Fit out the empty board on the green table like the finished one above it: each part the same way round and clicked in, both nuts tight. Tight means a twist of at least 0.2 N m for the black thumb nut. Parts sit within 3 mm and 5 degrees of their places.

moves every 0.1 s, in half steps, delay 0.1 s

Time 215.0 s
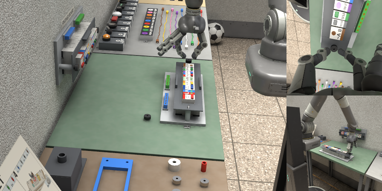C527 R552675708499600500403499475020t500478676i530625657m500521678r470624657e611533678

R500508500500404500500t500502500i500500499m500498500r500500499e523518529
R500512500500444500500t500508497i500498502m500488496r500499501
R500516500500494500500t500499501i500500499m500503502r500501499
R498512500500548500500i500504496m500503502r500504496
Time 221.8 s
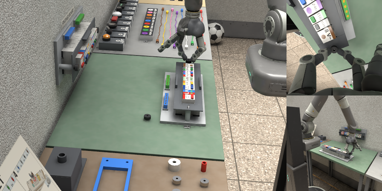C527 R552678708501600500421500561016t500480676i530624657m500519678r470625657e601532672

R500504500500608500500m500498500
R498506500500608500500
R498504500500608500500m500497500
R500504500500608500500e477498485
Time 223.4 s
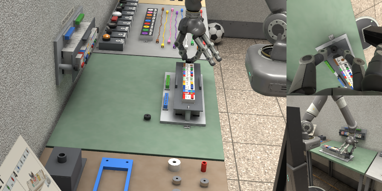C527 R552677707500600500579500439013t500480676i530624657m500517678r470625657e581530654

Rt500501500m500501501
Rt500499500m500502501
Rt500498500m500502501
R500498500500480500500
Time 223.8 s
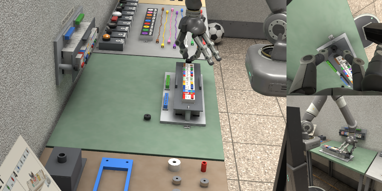C527 R552677708500600500578500437012t500482675i530624657m500516678r470625657e581530654

R500498500500436500500
R500498502500404500500m500501500
R500498502500394500500
R500500500500392500500e529498521
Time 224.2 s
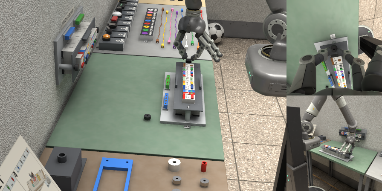C527 R552676708500600500599500486014t500480675i530624657m500518678r470625657e585529657

R500500500500392500500
R500500502500392500500
R500500500500392500500
R500500500500392500500
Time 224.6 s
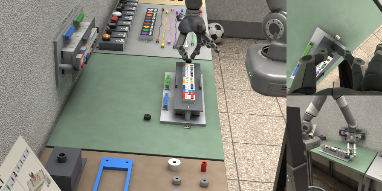C527 R552676708500600500576500565015t500480675i530624657m500518678r470625657e591529661

R500500500498392500500e527500523
R500500500498392500500
R500500500500392500500
R498500500500392500500
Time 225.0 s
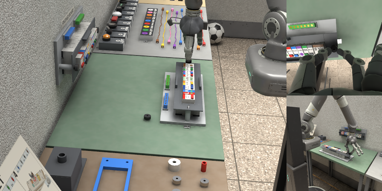C527 R552676708500600500512500599015t500480675i530624657m500518678r470625657e595529665

R500500500500392500500
R500500500500392500500e529506523
R500500500498392500500
R500500500498392500500
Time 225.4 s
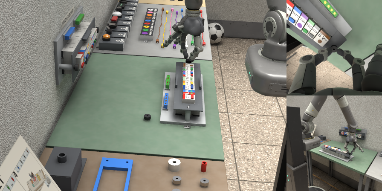C527 R552676708500600500434500575015t500480675i530624657m500518678r470625657e600530669

R500500498500392500500
R500500498500392500500
R500500500500394500500
R500502500500394500500e527512525
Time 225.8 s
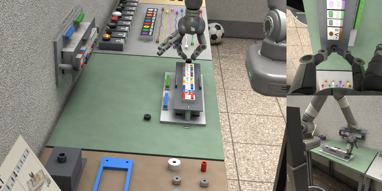C527 R552676707500600500400500500015t500480675i530624657m500518678r470625657e605531674

R502504500500392500500
R502508500500414500500
R500512498
R498512500500518500500
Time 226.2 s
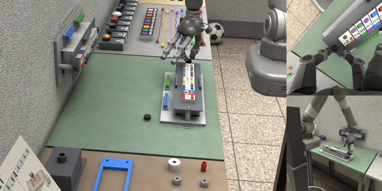C527 R552677708500600500428500430015t500480675i530624657m500518678r470625657e611534679

R500508500500568500500
R500506500500598500500t500500501
R500506502500608500500m500501501
R500506502500610500500e475496485
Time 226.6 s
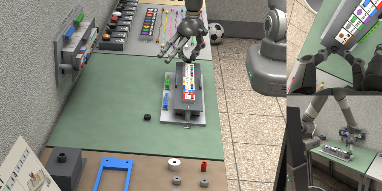C527 R552678708500600500407500464015t500480675i530624657m500518677r470625657e607533677

R500506502500608500500
R500506502500608500500m500501502
R500506500500608500500
R500506502500608500500
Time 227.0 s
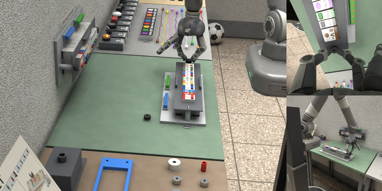C527 R552678708500600500410500544015t500480676i530624657m500518678r470625657e602531672

R502506502500610500500
R502506500500610500500
R500506500500608500500m500499500e477498487
R500506500500608500500
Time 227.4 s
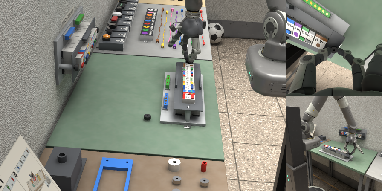C527 R552678708500600500472500596017t500480676i530624657m500520679r470625657e596530667

R502506500500608500500m500498499
R500506500502608500500m500497499
R500506500502608500500
R502506500500608500500m500497499e477502485
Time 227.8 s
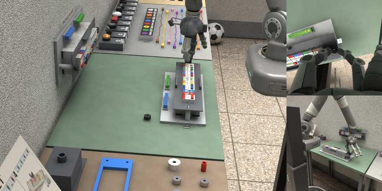C527 R552678708500600500551500586017t500480676i530624657m500520679r470625657e591530663

R500506500500608500500
R500506500500610498500m500496498
R500506500500610498500
R500506500500608500500
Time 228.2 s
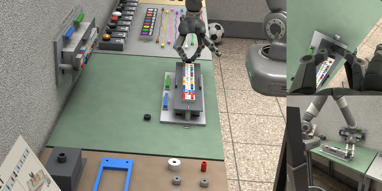C527 R552678708500600500598500521017t500480676i530624657m500520679r470625657e585530659

R500506498500608500500m500495499e475506483
R500502498500592498500
R500494500500558498500
R500490500500528500500t500501500
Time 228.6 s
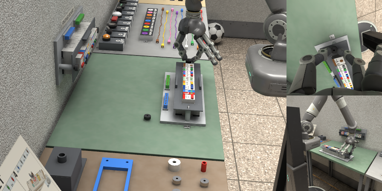C527 R552678708500600500585500447016t500479676i530624657m500519678r470625657e580531655

Rm500496499
Rm500500499
Rm500502501
Rm500503501
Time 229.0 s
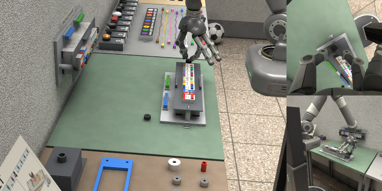C527 R552677708500600500578500437012t500480676i530624657m500515677r470625657e580530653

R500498500500480500500
R500496500500436498500
R500496502500404498500
R500498502500394500500
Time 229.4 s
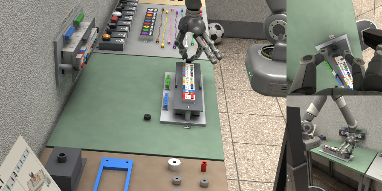C527 R552677707501600500594499466014t500480676i530624657m500517678r470625657e582530655

R500500502500390502500e531496526
R502500500500390500500
R502500500500392500500
R498500500498392500500
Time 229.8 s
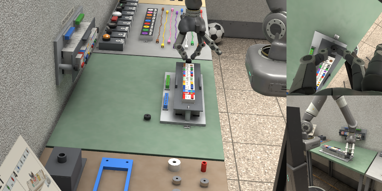C527 R552676708500600501588499548014t500480676i530624657m500518678r470625657e588529659

R500500500498392500500
R500500500500394500500e527502523
R500500500500394500500
R500500500500392500500
